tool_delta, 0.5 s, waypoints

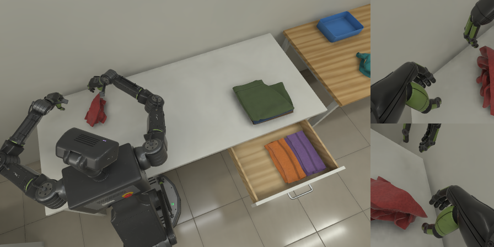R -567 1169 782, -16 98 10, -97 -18 17, 47, tips 15 16 125, 21 78 126, 4 78 125, -12 78 121, -28 80 109. L -736 1120 660, -4 100 9, 27 10 -96, 36, tips 14 -21 125, 21 -72 126, 4 -72 125, -12 -73 121, -28 -75 110. Base. Camera 2066, -2 90 43, 100 2 0

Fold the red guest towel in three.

R501502533484503502501t500500500i500500500m500500500r500500500l500500500 L500500500500500500501t500500500i500500500m500500500r500500500l500500500 B500500500
